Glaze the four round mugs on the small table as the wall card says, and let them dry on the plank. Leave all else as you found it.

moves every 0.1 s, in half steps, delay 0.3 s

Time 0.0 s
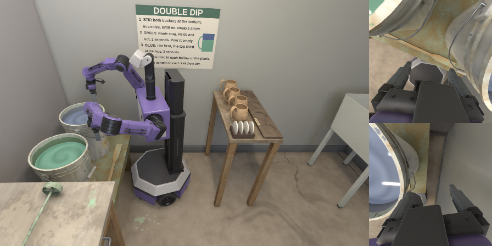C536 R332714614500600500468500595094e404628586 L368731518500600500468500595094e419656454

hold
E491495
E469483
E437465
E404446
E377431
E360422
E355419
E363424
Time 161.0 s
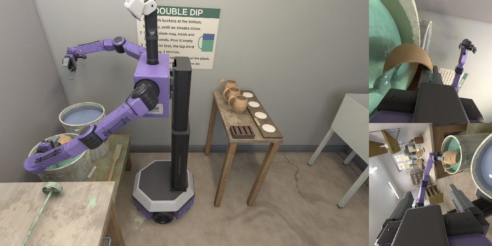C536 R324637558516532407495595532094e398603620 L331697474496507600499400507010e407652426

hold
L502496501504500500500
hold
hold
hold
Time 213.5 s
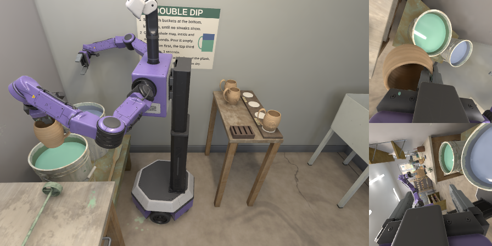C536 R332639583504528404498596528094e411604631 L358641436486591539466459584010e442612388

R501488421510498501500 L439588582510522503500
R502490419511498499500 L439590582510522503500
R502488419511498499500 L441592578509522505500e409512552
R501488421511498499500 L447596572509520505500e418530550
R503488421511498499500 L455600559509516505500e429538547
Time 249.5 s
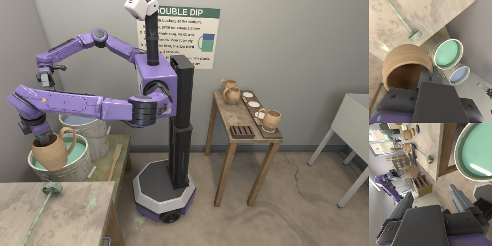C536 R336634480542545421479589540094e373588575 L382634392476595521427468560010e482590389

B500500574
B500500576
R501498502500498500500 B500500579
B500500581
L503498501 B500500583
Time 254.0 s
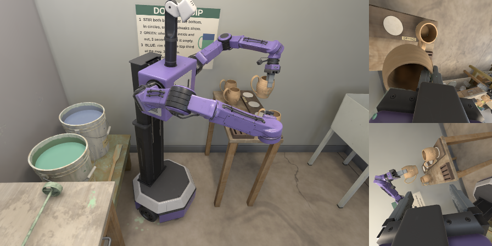C536 R602634441530545584484589458094e505588405 L637634535501595468504468405010e574590608

hold
hold
L529526525500494500500
L558556547500490500500
L576582563500486500500
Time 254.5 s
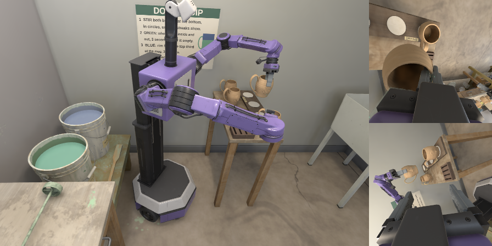C536 R603634442529545584485589458094e506588405 L637634536501595468505468405010e573590609

L576592563500486500500
L563602555500488498500
L550612542e518544498
L534622530e520546496
L525626523502498500500e521540489
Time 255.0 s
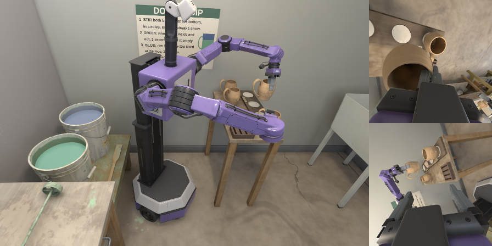C536 R603634442529545584485589458094e505588405 L647645544503594467511467406010e575594609

L516618516
L512602513
L505578507
L500556502
L498536500
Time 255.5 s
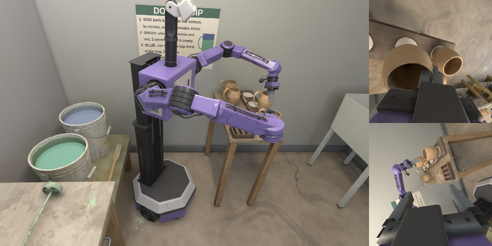C536 R603634442529545584485589457094e505588405 L656673551505594467514467407010e580603607

L498524500500498500510
L498512500500498500504
hold
hold
L500502500
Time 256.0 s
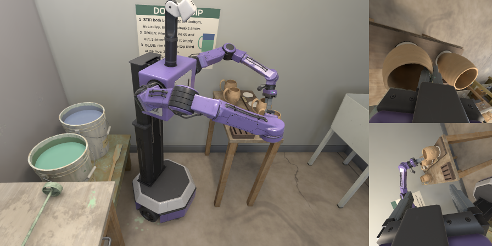C536 R602634442529545584485589458094e505588405 L656684552505594467514467407012e582606605

hold
hold
hold
hold
L500500502
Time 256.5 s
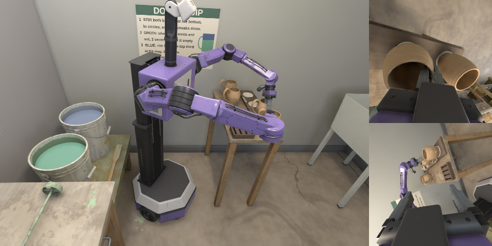C536 R602634442529545584485589458094e505588405 L656684552505594467515467407014e582606605

L502500504
hold
hold
hold
L498490502
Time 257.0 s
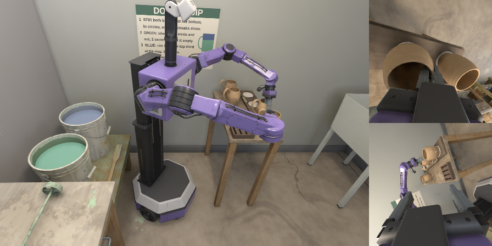C536 R602634442529545584485589458094e505588405 L656684552505594467515467407014e582606605

L499478506
L498454514
L495432521500502500530
L493406523500504500500e479484525
L489394526502506500500e477482525
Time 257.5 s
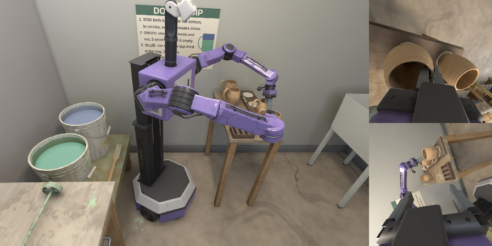C536 R602634442529545584485589458094e505588405 L656682553505594467515467407014e581605606

L478404537
L462426553502500502500
L441464576502494502500
L427492590500488502500
L416512599500486502500
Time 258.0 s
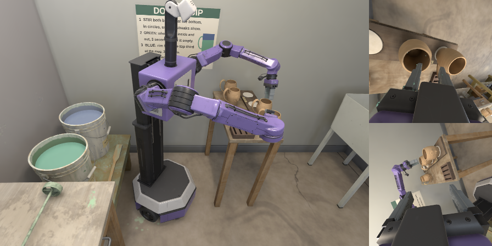C536 R602634442529545584485589458094e505588405 L655665558505594468512467406044e577602611

L414518600500486502500
L412520600502486502500e406648550
L412522600502484500500e403636532
L412522602502484502500e400614521
L411520606502484502500e401596510
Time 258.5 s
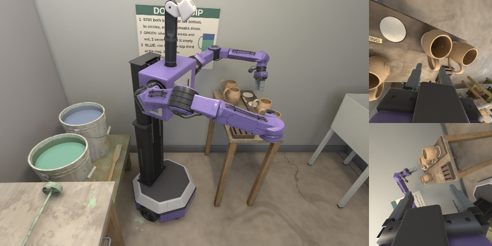C536 R602634443529545584485589458094e505588405 L640661576507595468520467408044e560618628

L414518602502486502500
L421518595502486502500
L437514574502488502500
L456510552
L475506527
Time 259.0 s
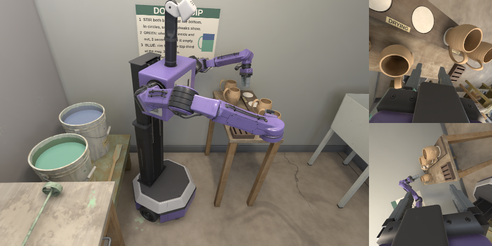C536 R602634442529545584485589458094e505588405 L622665597511594469529467410044e540643633

L490504513500498502500
hold
L498500502
hold
hold
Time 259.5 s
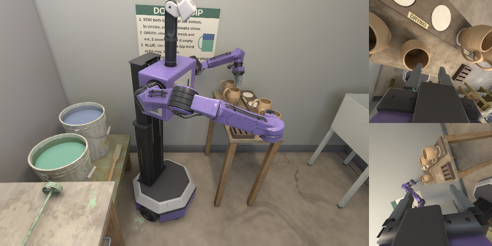C536 R602634442529545584485589458094e505588405 L613667608512595470534468412044e529648633

hold
hold
L505540491e499526488
L508578483e495546478
L509596477e495554472
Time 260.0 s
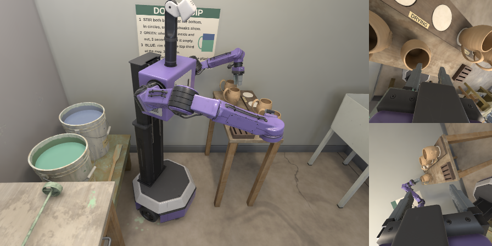C536 R602634442529545584485589458094e505588405 L613667608512595470535468412044e529648633

L509588479e495546474
L508572481e495534478
L504560483e494520487
L502538488502500500500
hold
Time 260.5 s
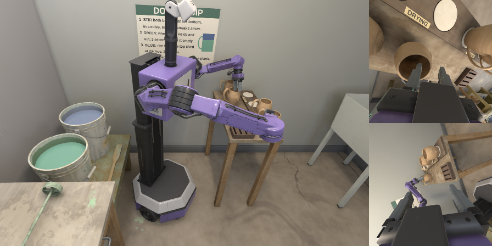C536 R602634442529545584485589458094e505588405 L614681605511595470535468412044e529655629

hold
L500500500500500500460
L500500500500500500460
L500500500500500500460
L500500500500500500489
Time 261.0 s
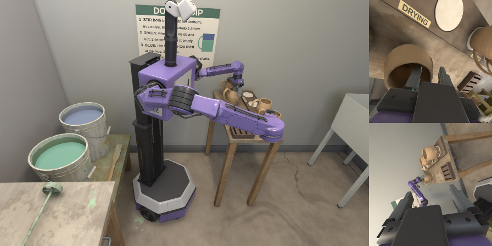C536 R602634442529545584485589458094e505588405 L615689603511595471535469412044e528658627

hold
hold
L498472500
L498440502
L498402500e513454527
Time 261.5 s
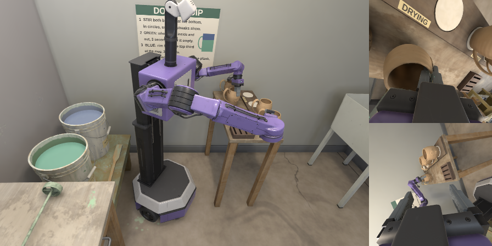C536 R602634442529545584485589458094e505588405 L615689603511595471535469412010e528657628

L498380500e524444527
L500370496500502498500e530438527
L501370490e533434524
L503380473500506500500e539434519
L504390455498510500500
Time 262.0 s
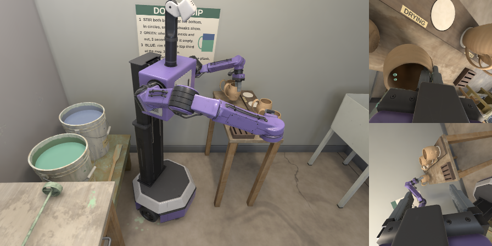C536 R602634442529545584485589458094e505588405 L615676603512595471535468412010e530651631

L507404431496514500500
L511416410494518501500
L511426396494520501500
L512430390494520499500
L511434392494520499500
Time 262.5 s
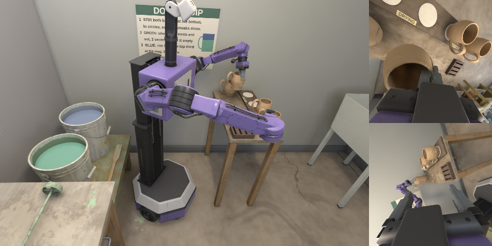C536 R602634443529545584485589458094e505588405 L615652597511594469531467411010e538638635

L510440400494518499500
L506452423494516501500
L506468449
L503480473498506500500
L500490488
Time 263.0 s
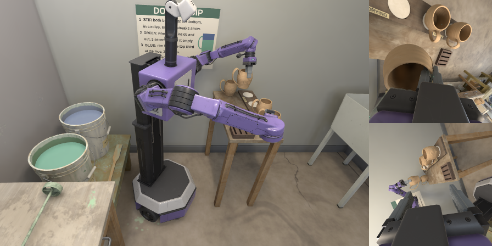C536 R602634442529545584485589458094e505588405 L618638574506593463518463409010e551625633

L500494496
hold
hold
hold
hold
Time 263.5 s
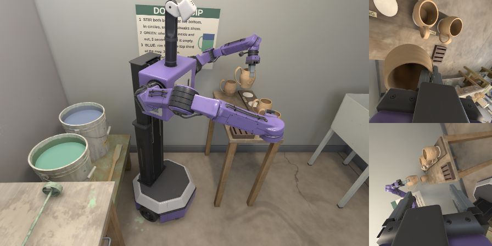C536 R602634442529545584485589458094e505588405 L619634567504592461513461409010e555621631

B500500498
B500500494
B500500489
B500500484
B500500479
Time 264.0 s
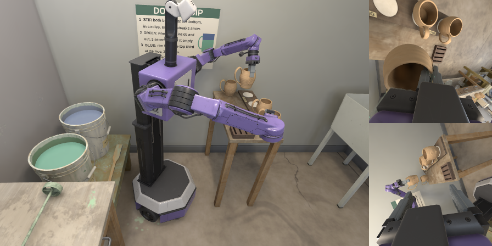C536 R602634442529545584485589458094e505588405 L619634567504592461513461409010e555621631

R498500498 B500500475
L500498498 B500500471
R498500498 B500500467
B500500462
L498496499 B500500458
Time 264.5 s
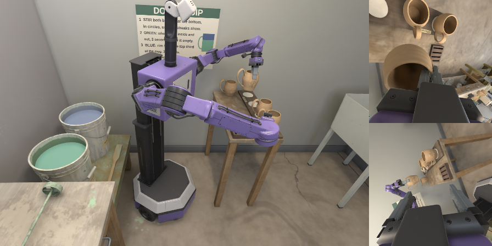C536 R597634435535545582482589459094e498588403 L622634558501592461507461408010e562621626

R497500497 B500500454
L498496499 B500500450
B500500447
B500500443
B500500439
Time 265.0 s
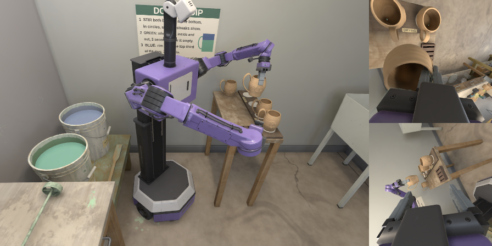C536 R584634418546545576476589462094e481588401 L626634537496592461494461408010e576621613

B500500436
R497498499 L497496499 B500500433
B500500430
B500500427
L499498498 B500500425
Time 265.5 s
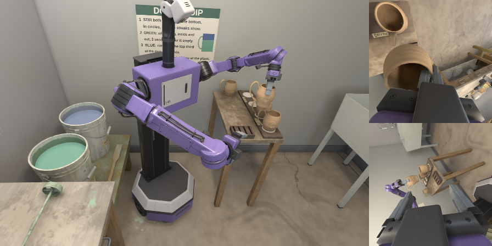C536 R559634398561545565468589468094e455588403 L626634505487592463475461412010e594621589

B500500422
B500500420
B500500418
B500500417
B500500415
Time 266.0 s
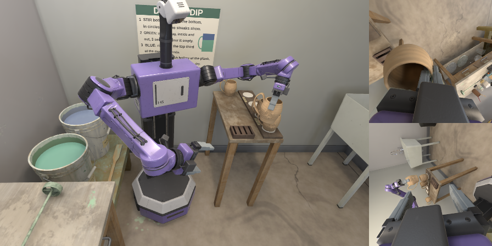C536 R519634379578545543460589479094e418588417 L615634461477592468449461423010e610620547

B500500413
B500500412
R497500501 L497496501 B500500411
B500500411
B500500410
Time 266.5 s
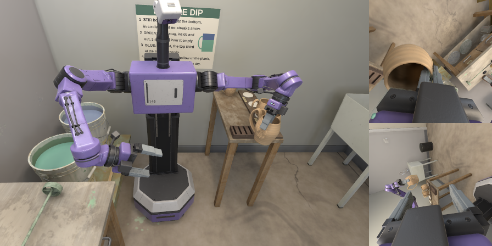C536 R478634373587545520456589490094e395588435 L593634425469592476430461440010e613620513

B500500410
B500500410
B500500411
B500500412
B500500413
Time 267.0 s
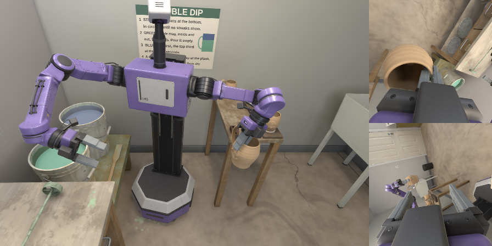C536 R430634381589545491455589505094e372588467 L555634393463592488414461466010e603620470

B500500413
B500500414
B500500416
B500500419
B500500420
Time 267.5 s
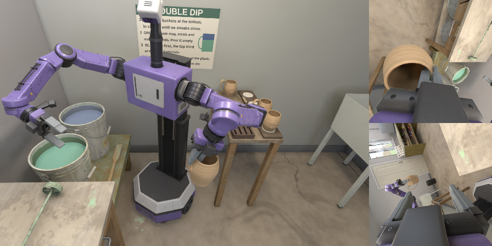C536 R388634403581545463459589519094e360588503 L510634374461592500408461496010e581620432

B500500422
B500500425
B500500428
L503496501 B500500431
B500500433
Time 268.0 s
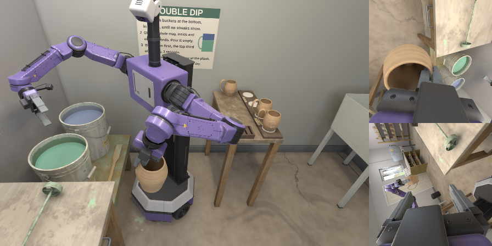C536 R357634435566545440467589531094e360588539 L466634371463592512411461523010e550620405

R503498500 B500500437
B500500440
B500500444
L503498500 B500500447
B500500451
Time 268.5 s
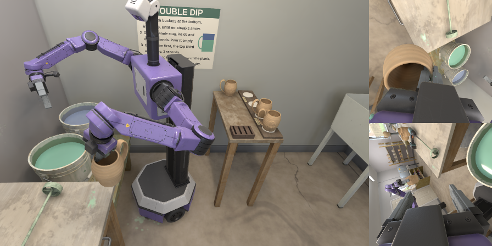C536 R340634469549545425476589538094e369588568 L429633379467592521420461545010e518620391

R500500500 B500500455
B500500459
B500500463
B500500467
B500500471
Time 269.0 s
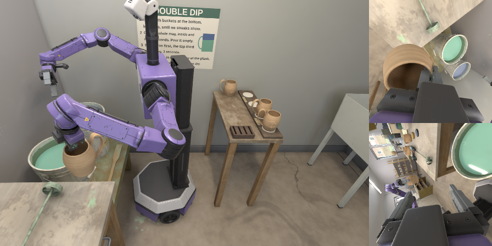C536 R332634498533545417484589542094e382588591 L401634392472592527431461560010e489620385

L504498500 B500500476
R503498499 B500500481
B500500485
R502498496 B500500490
R501500498 B500500494
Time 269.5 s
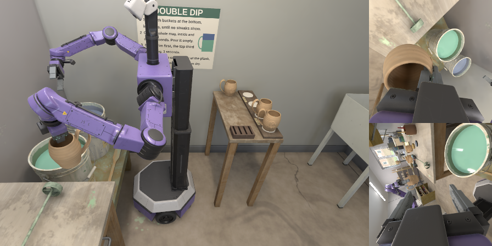C536 R331634514523545414489589544094e390588600 L387634401475592530438461568010e476621384

hold
hold
hold
L475518533502508501500
L449540564504516502500
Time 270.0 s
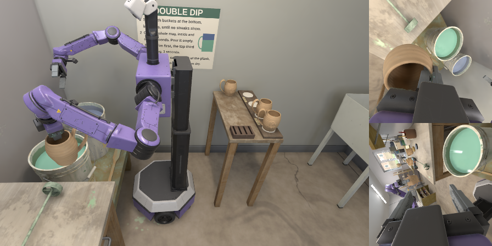C536 R331634517521545413490589544094e392588602 L384634404476592531440461569010e473621384

L428558590505522503500
L422564598505522503500
L422564598505522503500
L422564598507522503500
L425564597506524505500
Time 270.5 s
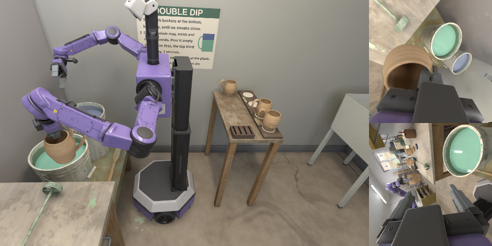C536 R331634517521545413490589544094e392588602 L378639412477591534445459573010e469617384

L422564598506524505500
L422564598506524505500
L422564598505522503500
L422564598505522503500e391492543
L424564599505522503500
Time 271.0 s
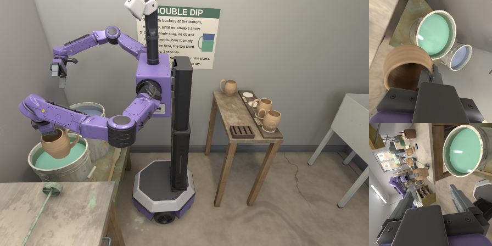C536 R331634517521545413490589544094e392588602 L359655434482588543461453579010e448607387

L424564599506522505500
L425564597506522505500
L428570590506520505500
L437576581506518505500
L453592562506514505500
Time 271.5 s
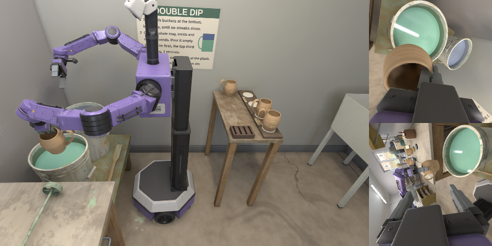C536 R331634517521545413490589544094e392587602 L344668452487586549475449582010e429606396

L467606542504508506500e456562541
L483620521504502506500e474570527
L491630509502500505500e485576522
L497636501502498505500e490576522
L499638502502498505500
